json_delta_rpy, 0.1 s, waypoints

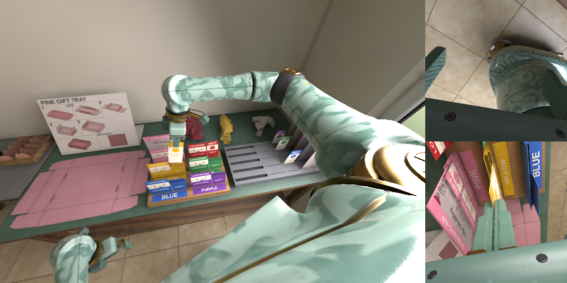R 479 -112 1038, 8 19 -98, -93 37 0, 0. L 346 264 736, 0 0 -100, 0 -100 0, 110. Base. Head -32 48. Camera 114 -42 1434, 57 -35 -74, -53 -85 0

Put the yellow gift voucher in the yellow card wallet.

{"right": {"position": {"x": 0.6, "y": -0.4, "z": -9.3}, "rotation": {"roll": -0.1, "pitch": 0.0, "yaw": 0.0}}, "left": {"position": {"x": -0.5, "y": -0.1, "z": 0.6}}, "base": {"forward": -0.2, "left": -0.2, "turn_left": 0.0}, "head": {"pan": 0.8, "tilt": 0.4}}
